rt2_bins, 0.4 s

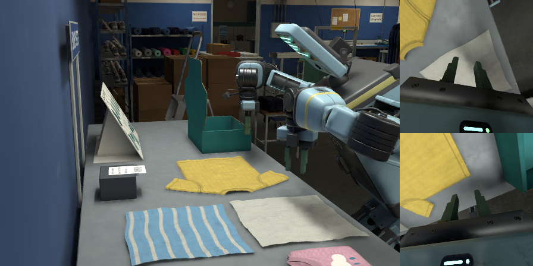R 430 -169 123, -1 0 -100, -8 -100 0, 35. L 347 239 104, -1 1 -100, -82 58 1, 35. Base. Camera 698 1441 515, -5 -97 -24, -100 5 0

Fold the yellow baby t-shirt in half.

0 131 130 104 129 128 153 174 128 62 111 129 127 105 174 128 128 128
